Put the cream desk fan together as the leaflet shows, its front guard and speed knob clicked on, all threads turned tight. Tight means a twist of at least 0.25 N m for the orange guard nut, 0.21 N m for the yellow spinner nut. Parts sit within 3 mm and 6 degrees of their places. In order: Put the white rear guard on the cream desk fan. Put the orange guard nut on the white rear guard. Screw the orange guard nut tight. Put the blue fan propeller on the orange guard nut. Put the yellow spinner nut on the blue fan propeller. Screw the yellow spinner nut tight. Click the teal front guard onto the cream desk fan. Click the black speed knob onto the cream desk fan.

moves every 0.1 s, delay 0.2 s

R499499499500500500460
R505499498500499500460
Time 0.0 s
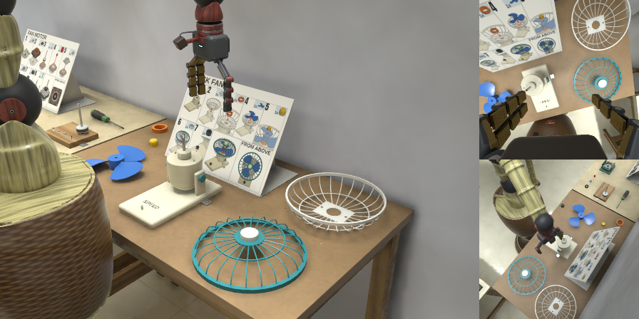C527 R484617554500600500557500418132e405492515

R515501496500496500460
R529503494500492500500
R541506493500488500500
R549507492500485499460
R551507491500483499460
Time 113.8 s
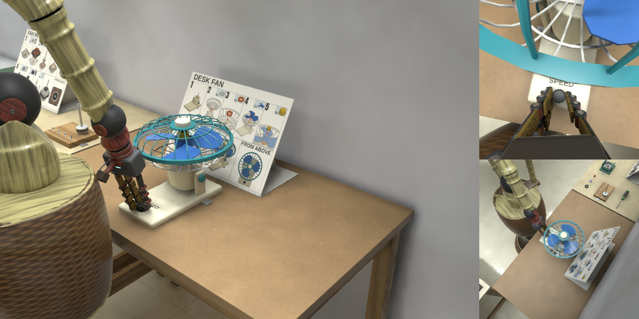C527 R434685544514596524588499453027e383525505

hold
hold
R500498499
R499491498
R498481496
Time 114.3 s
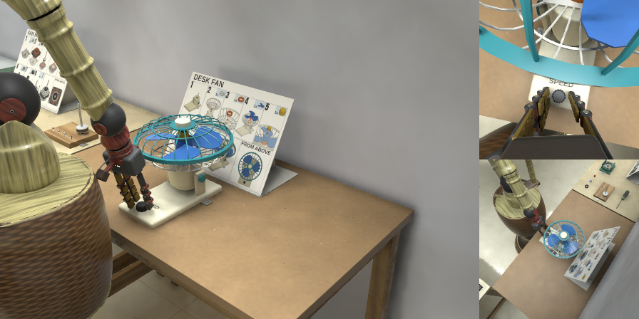C527 R434684544514596524588499453042e382524504

R497468494
R496458494
R496451493
R496449493
R496449493
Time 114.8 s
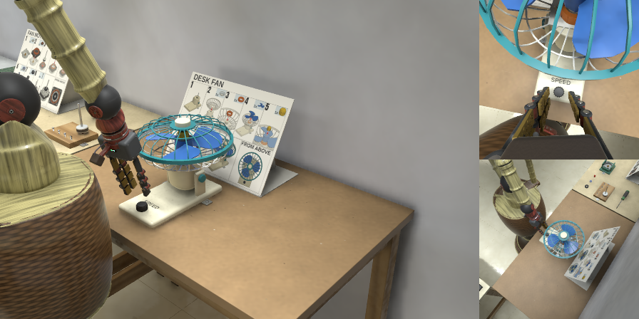C527 R433667542515596525588499453042e376510501

R496449493
R496451493
R496454493
R496462493e462498484
R498470494499500501500
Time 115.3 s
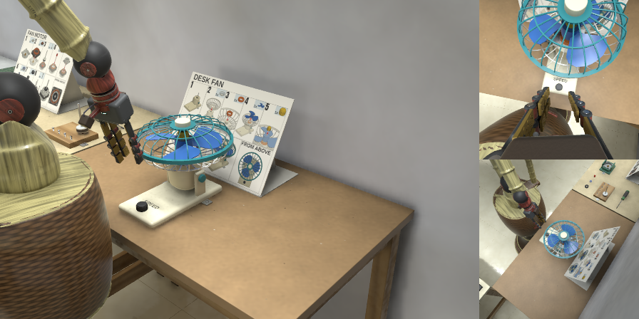C527 R431642539515596525588499453042e359496494

R498479496
R499486498
hold
R501497499
hold
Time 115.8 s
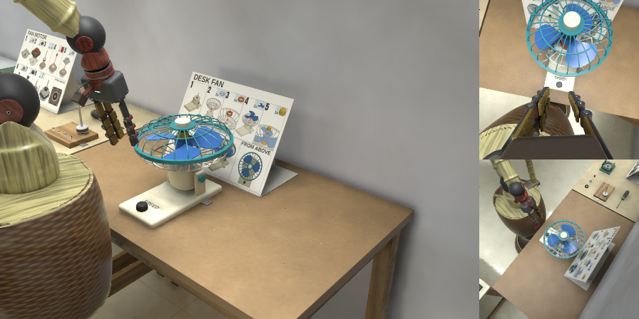C527 R430632538514596524588499453042e348497490

hold
hold
hold
hold
hold
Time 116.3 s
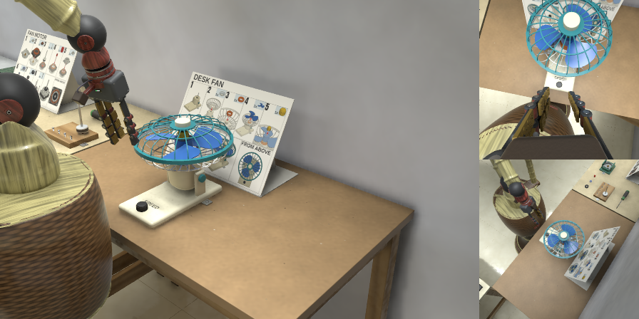C527 R430632538514596524588499453042e349497490

hold
hold
hold
hold
hold
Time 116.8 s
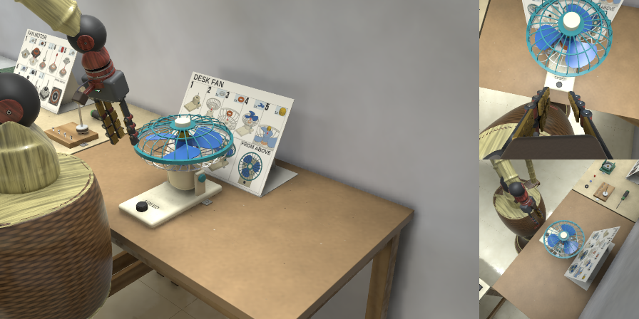C527 R430632538514596524588499453042e349497490

done
